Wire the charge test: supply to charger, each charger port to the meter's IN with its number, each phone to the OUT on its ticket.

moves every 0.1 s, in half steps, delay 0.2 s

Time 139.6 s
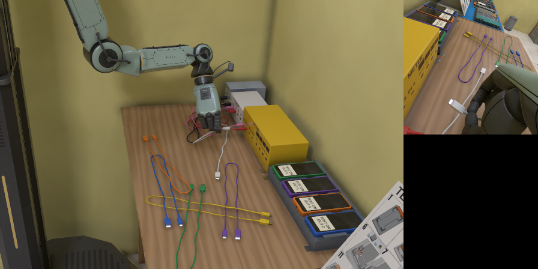C530 R523695599526596510502510401000t522548629i525563631m508554576r487552568e430625582

R540528486504474495500
R545528474504488498500
R545526478
R536520488
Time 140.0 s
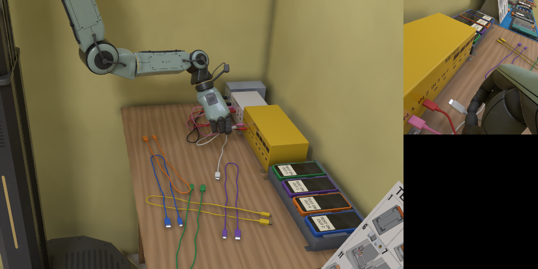C530 R530700602526595519529511405000t522548629i525563631m508554576r487552568e427626580

R526512498
hold
R504500498
hold
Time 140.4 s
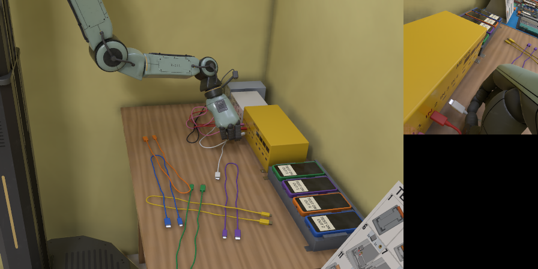C530 R537704601526594520530512405000t522548629i525563631m508554576r487552568e434624582

hold
hold
R501494502498500513500
R504488503493500526500
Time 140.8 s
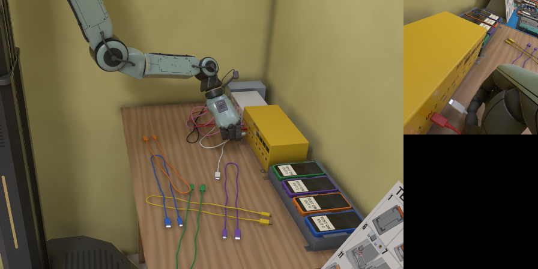C530 R537704600526594520529512405000t522548629i525563631m508554576r487552568e434624582

R507486501493500529500
R506490499495500525500
R504492500497500515500
R505496502
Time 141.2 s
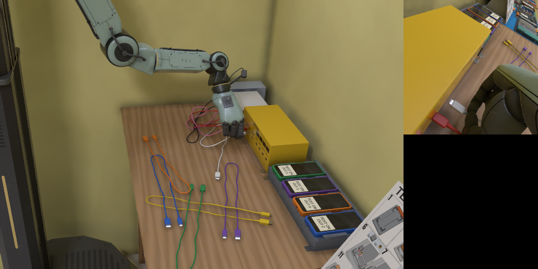C530 R537702600510598516527513405000t522548629i525563631m508554576r487552568e442621585

hold
R505500502
R510500502
R510500502
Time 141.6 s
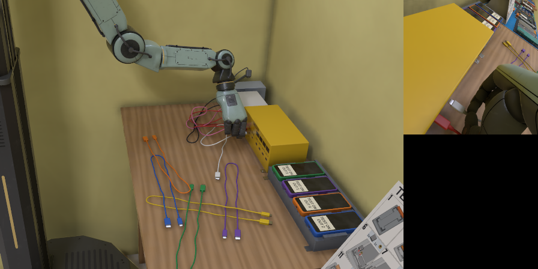C530 R538701600505599515527514405000t522548629i525563631m508554576r487552568e446618587

hold
hold
R505496502502500504500
R511494503505498509500
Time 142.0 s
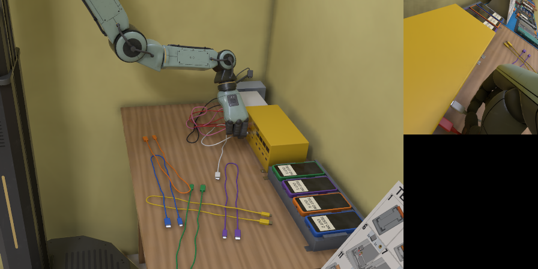C530 R539701601505599515527514405000t522548629i525563631m508554576r487552568e448618587

R516494505
R521494505
R523494506
R524494508
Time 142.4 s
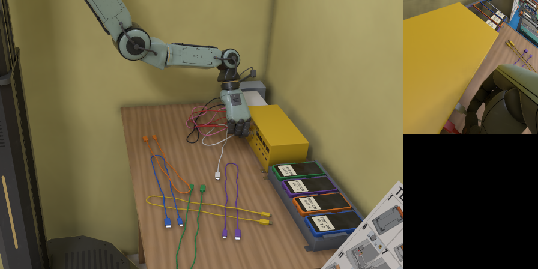C530 R540701601501598517527516405000t522548629i525563631m508554576r487552568e451616587

R524492508t504521487
R522492507
R511494503
R499496503
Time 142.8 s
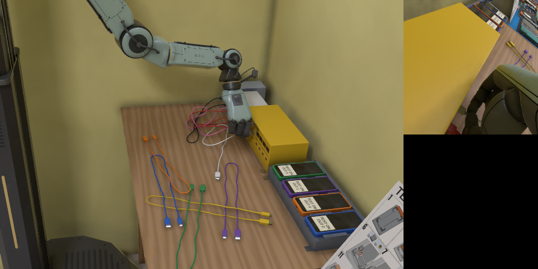C530 R541701601500599517526516405000t521548630i525563632m508554576r487552568e453615588

R498498501
R498498501
hold
hold
